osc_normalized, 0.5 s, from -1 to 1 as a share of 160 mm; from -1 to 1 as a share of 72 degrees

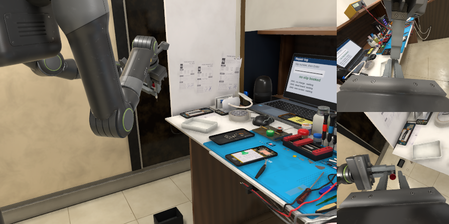R 538 -182 196, 61 18 -77, -18 -92 -36, 28. L 563 -173 170, -18 -92 -36, -77 36 -53, 7. Camera -392 -607 428, 88 35 -31, 35 -93 -7

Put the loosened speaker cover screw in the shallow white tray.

[-0.114, -0.122, 0.103, 0.000, 0.000, 0.000, 0.48, 0.000, 0.003, -0.001, 0.000, 0.000, 0.000, 1.00]
